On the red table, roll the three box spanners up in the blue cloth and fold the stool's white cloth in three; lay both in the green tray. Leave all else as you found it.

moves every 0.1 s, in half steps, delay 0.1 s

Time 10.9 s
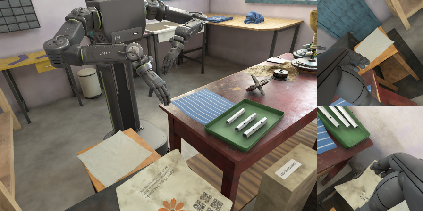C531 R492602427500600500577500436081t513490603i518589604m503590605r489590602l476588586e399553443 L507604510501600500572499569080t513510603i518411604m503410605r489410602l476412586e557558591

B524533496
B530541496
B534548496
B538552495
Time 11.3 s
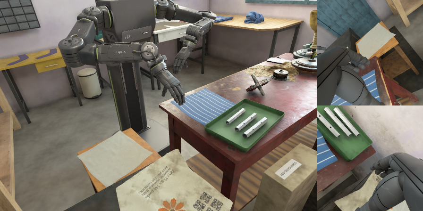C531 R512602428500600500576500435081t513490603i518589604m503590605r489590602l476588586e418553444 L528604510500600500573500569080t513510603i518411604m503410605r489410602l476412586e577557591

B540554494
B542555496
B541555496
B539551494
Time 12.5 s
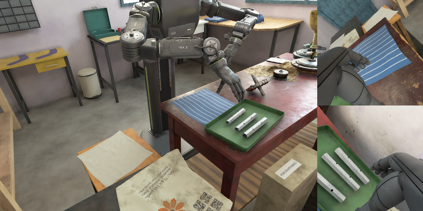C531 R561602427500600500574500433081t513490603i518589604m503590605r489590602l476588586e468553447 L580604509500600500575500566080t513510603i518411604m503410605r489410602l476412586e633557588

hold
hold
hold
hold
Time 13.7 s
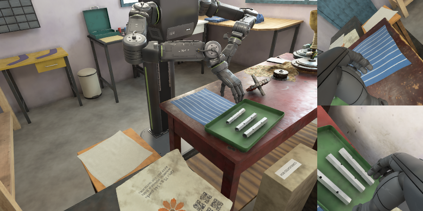C531 R566608430501600501574500432052t513507604i518571605m503572605r490572602l477577591e472556448 L580604509500600500575500566051t513493605i518429605m503428605r490428602l477423591e632557588

R533548523503502497500t500506500i500490500m500488500r500489500l500486501 Lt500487500i500512500m500512500r500512500l500514501
R533548523t500504500i500495500m500495500r500495500l500495500 Lt500495500i500501500m500501500r500505500l500508500
R533548523503502497500t500503500i500496500m500496500r500496500l500496500 Lt501484497i500507499m500504499r500505500l500507500
R527544520t500503500i500498500l500497500 Lt500499500i500503500m500504500r500503500l500502500
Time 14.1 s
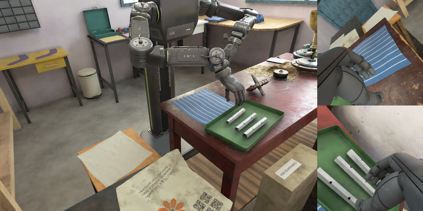C531 R572616433502600503573500431034t513515605i518561606m503562605r490562602l477565592e478561449 L580604509500600500575500566027t513477604i518439605m503437605r490438602l477437592e632557588

R523540516503500497500t500501500i500499500m500499500l500497500 Lt500494499i500506499m500503500r500503500l500503500
R515536513t500506499i500496499m500497499 Lt501483495i500512497m500507499
R509532511t500502500i500500499m500499500 Lt500501500i500501500m500501500
R504532508i500501500 Lt499506501i500497501m500501500
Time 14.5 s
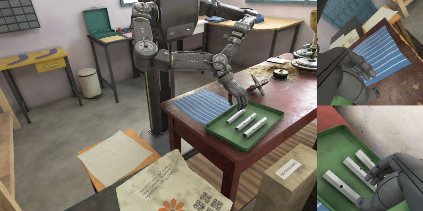C531 R574621435503600504573500432028t513519604i518559605m503560605r490561602l477563592e481564451 L580604509500600500575500566010t514468602i518448604m503442605r490441602l477439592e632557588

R501530506 Lt499512503
R497526503e505508504
R497520503e503504503
R496514502
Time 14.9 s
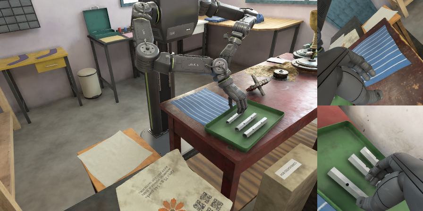C531 R575626436503600504573500432030t513518605i518561605m503560605r490561602l477563592e481566452 L580604509500600500575500566025t512480605i518442605m503441605r490441602l477439592e632558588

R499506502
hold
hold
hold
R499500502
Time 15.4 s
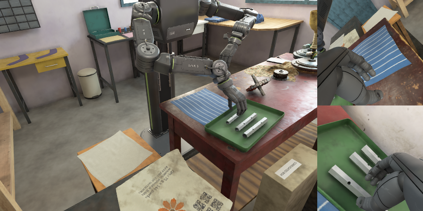C531 R575627436503600504573500432030t513518605i518561605m503560605r490561602l477563592e482566452 L580604509500600500575500566025t512480605i518442605m503441605r490441602l477439592e632557589

R497506500
R497510500
R497514500
R498514499
R498514499
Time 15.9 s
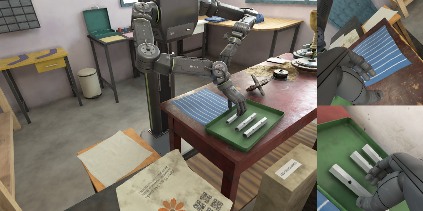C531 R575629436503600504573500432030t513518605i518561605m503560605r490561602l477563592e482567452 L580604509500600500575500566025t512480605i518442605m503441605r490441602l477439592e632557588

R500514500
R499514502
R499514502
R497516500
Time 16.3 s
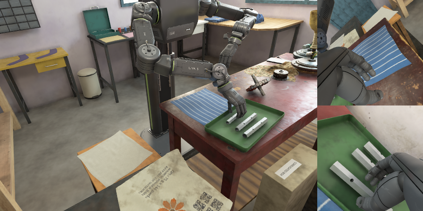C531 R575631436503600504573500432030t513518605i518561605m503560605r490561602l477563592e482568453 L580604509500600500575500566025t512480605i518442605m503441605r490441602l477439592e632557588

R497516500
R497516500
R499514502
R499514502
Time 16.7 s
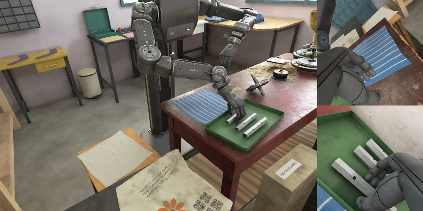C531 R575634435503600504573500432030t513518605i518561605m503560605r490561602l477563592e483570454 L580604509500600500575500566025t512480605i518442605m503441605r490441602l477439592e632557588

R499514502t500504500i500496500m500496500r500496500l500496500
R499498502t500505500i500495500r500495500l500495500
Ri500495500m500496501r500495500
Rt500506500i500495500m500496500r500495500l500495500
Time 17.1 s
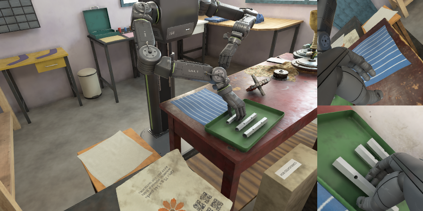C531 R575634436503600504573500432025t513520605i518558606m503557605r490557602l477559592e483570454 L580604509500600500575500566025t512480605i518442605m503441605r490441602l477439592e632558588

Rt500505500i500494500m500495500r500495500l500495500
Rt500504500i500494500m500495500r500495500l500495500
Ri500499500r500495500l500494500
Rt500503499i500497499m500501500r500495500l500495500
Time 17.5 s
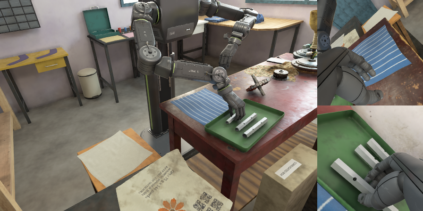C531 R575634435503600504573500432017t513524605i518553606m503553605r490552602l477553592e483570454 L580604509500600500575500566025t512480605i518442605m503441605r490441602l477439592e632557588

Rt500508498i500496499m500500499r500497499
Rt501511497i500494498m500499499r500498499
hold
Rl500499500
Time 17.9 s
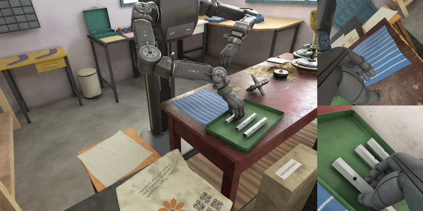C531 R575634435503600504573500432015t513525605i518553606m503552605r489550602l477549592e483570454 L580604509500600500575500566025t512480605i518442605m503441605r490441602l477439592e632557588

hold
Rt500509498
R499488502
R499474502
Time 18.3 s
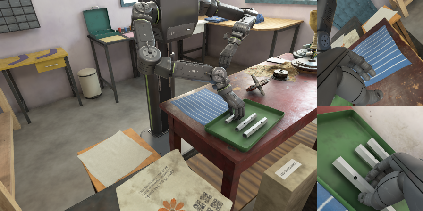C531 R575634435503600504573500432015t513525605i518553605m503552605r489550602l477548592e483570454 L580604509500600500575500566025t512480605i518442605m503441605r490441602l477439592e632557588

R499456502
R497444500
R496444502
R497450503
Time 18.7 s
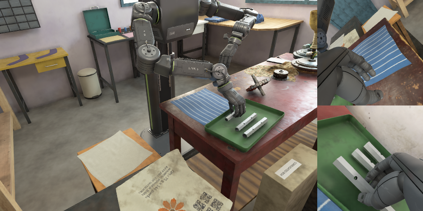C531 R575628435503600504573500432015t513525605i518553605m503552605r489550602l477548592e481567452 L580604509500600500575500566025t512480605i518442605m503441605r490441602l477439592e632557589

R499464502
R499478502
hold
hold
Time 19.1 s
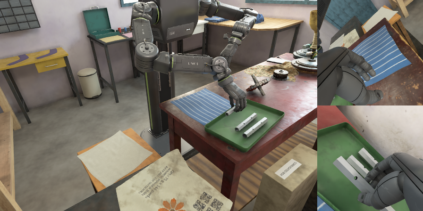C531 R575623435503600504573500432015t513525605i518553605m503552605r489550602l477548592e481565451 L580604509500600500575500566025t512480605i518442605m503441605r490441602l477439592e632557589

hold
hold
R486490520t499509498m500498500
R473484542
R451480571500502500500e456498497
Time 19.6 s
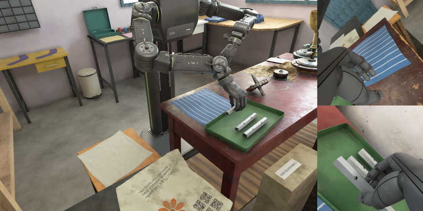C531 R574622437503600504573500432015t513525605i518553605m503552605r489550602l477548592e479565451 L580604509500600500575500566025t512480605i518442605m503441605r490441602l477439592e632557589

R435482594500504500500e446502499
R422490609500506500500e439510504
R414498616500508500500e440518510
R411504619500510500500e443522515
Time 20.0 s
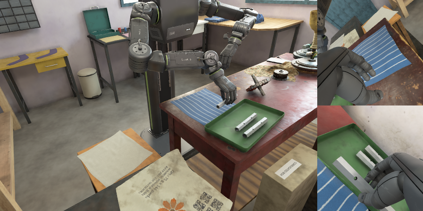C531 R563620453504600503571499430015t513525605i518552605m503552605r489550602l477548592e470567452 L580604509500600500575500566025t512480605i518442605m503441605r490441602l477439592e632558589

R411506619500510500500e449524517
R418506611501510498500e458524519
R425506602503508500500e473512511
R433512590502508501500e502474486
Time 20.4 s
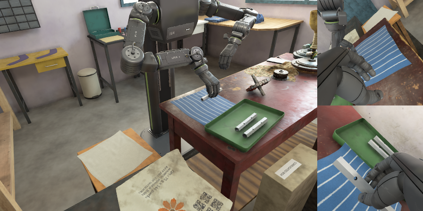C531 R550621470505600503567499426015t513525605i518552605m503552605r489550602l477548592e463570454 L580604509500600500575500566025t512480605i518442605m503441605r490441602l477439592e632557588

R443528578502506501500e529452472
R453544560e544450472
R466558537502504501500e534474484
R481562520e525498498
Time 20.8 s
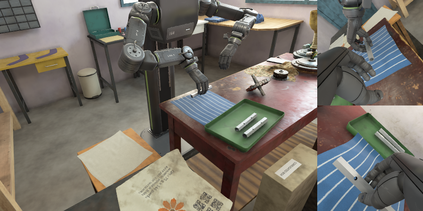C531 R543625480505600503565499424015t513525605i518552605m503552605r489550602l477548592e467564451 L580604509500600500575500566025t512480605i518442605m503441605r490441602l477439592e632558588

R491554508
R495542503t499506498i500497499m500499499r500499500
R497524500t500501500i500499500m500499500
Rt500499500i500501500m500501500r500501500l500501500
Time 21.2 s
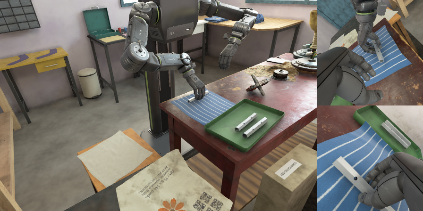C531 R542634481505600503565500424016t513524605i518553605m503552605r489551603l477548592e469566452 L580604509500600500575500566025t512480605i518442605m503441605r490441602l477439592e632557588

Rt500499500i500502500m500502500r500502500l500502500
R499500502t500499500i500502500m500503500r500503500l500503500
Rt500498500i500503500m500503500r500503500l500503500
Rt500496500i500504500m500504500r500507500l500507500
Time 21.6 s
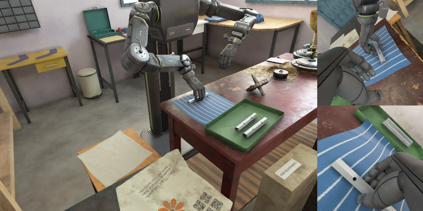C531 R542635481504600503565500424020t513522605i518555606m503555605r489553603l476551592e469566452 L580604509500600500575500566025t512480605i518442605m503441605r490441602l477439592e632557588

Rt500497499i500503500l500509500
Rt500499499
Rm500501500r500501499
Rt500501500
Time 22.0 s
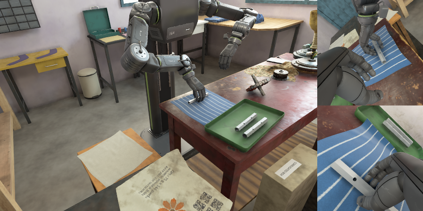C531 R542635481504600503565500424025t513520604i518558606m503558605r489558602l476560592e469566452 L580604509500600500575500566025t512480605i518442605m503441605r490441602l477439592e632557588

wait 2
R499474502
R501450498t500498500i500502500m500503500r500503500l500503500
R510428485t500496500i500503500m500504500r500504500l500504500
R524424465500498500500t500497500e502446478
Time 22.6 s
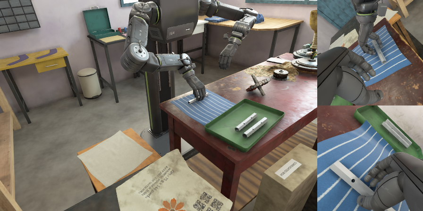C531 R542629480504600503565500424028t513519605i518560606m503560605r489561602l476562592e468564451 L580604509500600500575500566025t512480605i518442605m503441605r490441602l477439592e632557588

R545442433500496500500t500498500
R563464406
R576480387500496500500
R580488379498496499500e530464489
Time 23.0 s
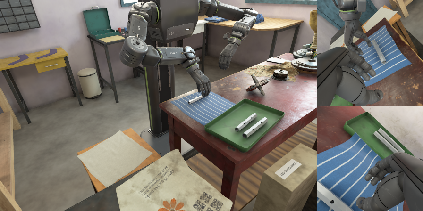C531 R549622471504600504566500425032t513517605i518561606m503562605r489562602l476564592e470556448 L580604509500600500575500566025t512480605i518442605m503441605r490441602l477439592e632557588

R583490376498496499500e539468491
R584492375498496499500e548472493
R584492375498496499500e555480496
R583494376498496499500e561482499
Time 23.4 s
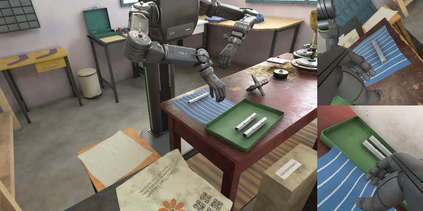C531 R562621451503600504568501426032t513517605i518561606m503562605r489562602l476564592e476552446 L580604509500600500575500566025t512480605i518442605m503441605r490441602l477439592e632557588

R580496382498496499500e566488503
R574500390498496499500e570492506
R563512409
R550522427
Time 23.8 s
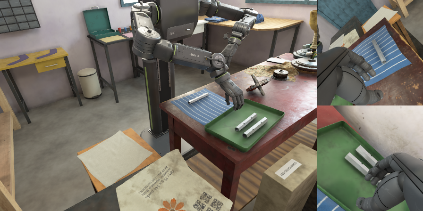C531 R575621431503600504569501428032t513517605i518561606m503562605r489562602l476564592e486550447 L580604509500600500575500566025t512480605i518442605m503441605r490441602l477439592e632557588

R539532447
R529536462
R519528477
R509518489
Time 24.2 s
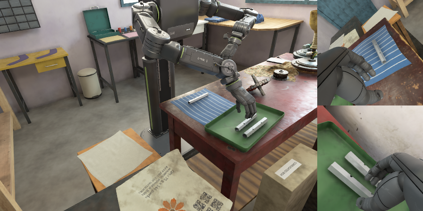C531 R581626424504600504570500428032t513517605i518561606m503562605r489562602l476564592e494553449 L580604509500600500575500566025t512480605i518442605m503441605r490441602l477439592e632557589

R503506497498500499500
hold
hold
hold
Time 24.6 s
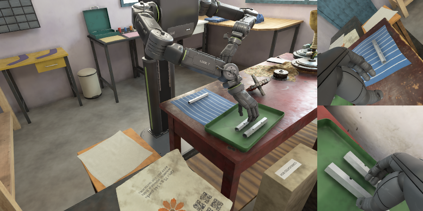C531 R582627423504600503570500428032t513517605i518561606m503562605r489562602l476564592e494554450 L580604509500600500575500566025t512480605i518442605m503441605r490441602l477439592e632557589

R497500500
R496506502
R496516505
R495524506
R496528507
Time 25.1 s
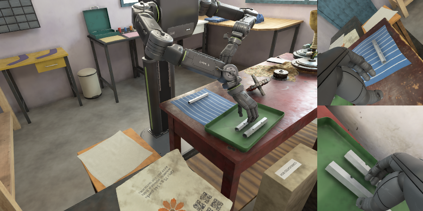C531 R581630424504600503570500428032t513517605i518561606m503562605r489562602l476564592e494555450 L580604509500600500575500566025t512480605i518442605m503441605r490441602l477439592e632557589

R496526505
R497524503
R497518503
hold
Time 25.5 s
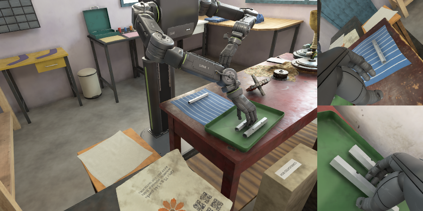C531 R581633424504600503570500428032t513517605i518562606m503562605r489562602l476564592e495557451 L580604509500600500575500566025t512480605i518442605m503441605r490441602l477439592e632557589

R496506502
Ri499500500
Rt500506500i499494500m500495500r500496500l501495500
Ri500494500
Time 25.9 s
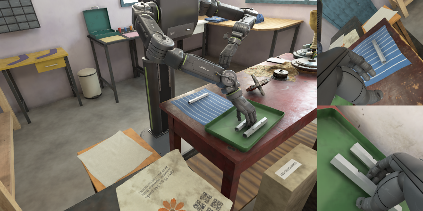C531 R581634424504600503570500428031t513518605i517561606m503561605r489562602l477563592e495558451 L580604509500600500575500566025t512480605i518442605m503441605r490441602l477439592e632557589

R499498502i500496500m500495500r500496500l500495500
Rt500505500i500501499m500495500r500496500l500495500
Rt500504500m500495500r500496500l500495500
Rt500504500i500502500m500495500r500496500l500495500
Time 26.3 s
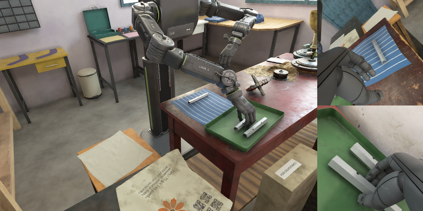C531 R581634424504600503570500428020t513524605i517558605m503555605r489556602l477556592e495558451 L580604509500600500575500566025t512480605i518442605m503441605r490441602l477439592e632557589

Rt500502499i500498500m500500499r500495500
Rt500506498i500495500m500499499
Rt501510497i500494499m500498499r501499500
Rr501499500
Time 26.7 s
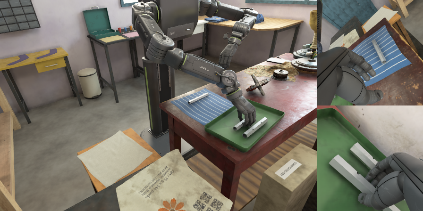C531 R581634424504600503570500428018t513525604i517556605m503555605r489554602l477553592e495558451 L580604509500600500575500566025t512480605i518442605m503441605r490441602l477439592e632557589

R499490502i500496499m500497499l500499500
R499476502t500508498i500495499
R497460500r500498499e495474491
R497446500t499508498e492466488
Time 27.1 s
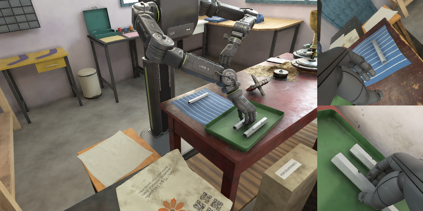C531 R581632424504600503570500428017t513526604i518556605m503555605r490554602l477552592e495557451 L580604509500600500575500566025t512480605i518442605m503441605r490441602l477439592e632557589

R497442503e492464488
R497446503
R497460503
hold
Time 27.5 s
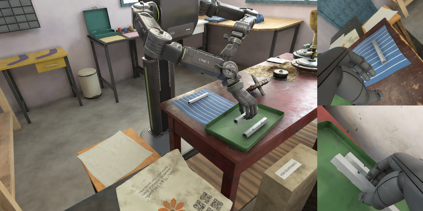C531 R581623424504600503570500428017t513526604i518556605m503554605r490554602l477552592e493551449 L580604509500600500575500566025t512480605i518442605m503441605r490441602l477439592e632557589

R497488500
hold
hold
hold
R487490518
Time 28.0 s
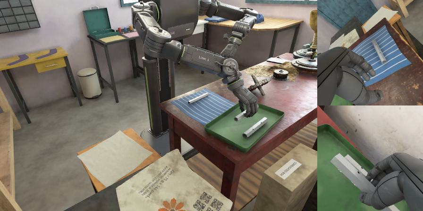C531 R581622424504600503570500428017t513526604i518556605m503554605r490554602l477552592e493551449 L580604509500600500575500566025t512480605i518442605m503441605r490441602l477439592e632557589

R475484539
R458480566
R441482586500502500500e442492488
R428488602500504500500e438498490
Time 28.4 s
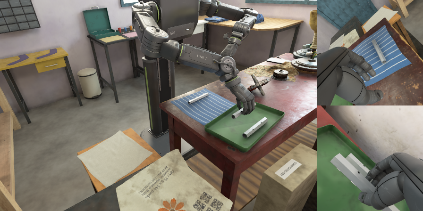C531 R577621430504600503570499428017t513526604i518556605m503554605r490554602l477552592e486550447 L580604509500600500575500566025t512480605i518442605m503441605r490441602l477439592e632557589

R422496609500506500500e440506494
R419502612500506500500e444512498
R418504614502506501500e448516500
R418506614502506501500e453520503
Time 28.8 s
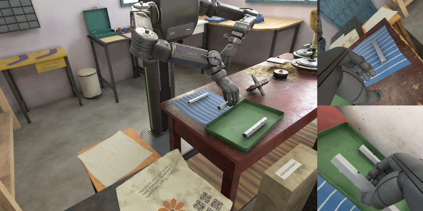C531 R564620449504600502567499426017t513526604i518556605m503554605r490554602l477552592e477551446 L580604509500600500575500566025t512480605i518442605m503441605r490441602l477439592e632557589

R418506614503508500500e459524505
R418508614502508501500e465530507
R420510608502508501500e474530509
R436528590e485536511
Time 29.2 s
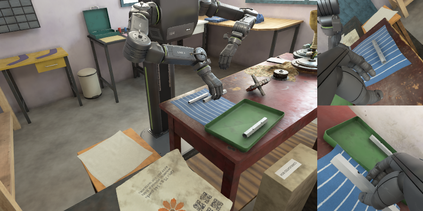C531 R554621464505600503565499424017t513526604i518556605m503554605r490554602l477552592e471555447 L580604509500600500575500566025t512480605i518442605m503441605r490441602l477439592e632557588

R453544565e494540513
R474558538500502500500e500540513
R486560520e503536513
R494552508e504528511
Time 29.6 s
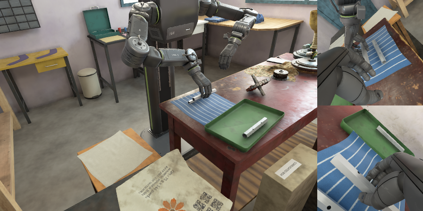C531 R547628474504600503563499422017t513526604i518556605m503554605r490554602l477552592e470561449 L580604509500600500575500566025t512480605i518442605m503441605r490441602l477439592e632558588

R496540505t499506498i500497499r500499500e505518507
R497524503t500502500i500499500m500499500
Rt500499500i500501500m500501500r500501500l500501500
Rt500499500m500502500r500501500l500502500
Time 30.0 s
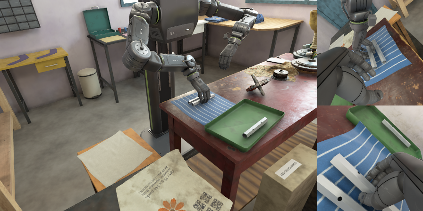C531 R546634474504600503563499422019t513524605i518556605m503555605r489554602l477552592e471564450 L580604509500600500575500566025t512480605i518442605m503441605r490441602l477439592e632557588

Rt500499500i500502500m500502500r500502500l500503500
Rt500498500i500503500m500503500r500503500l500503500
Rt500497500i500503500r500503500l500503500
Ri500501500
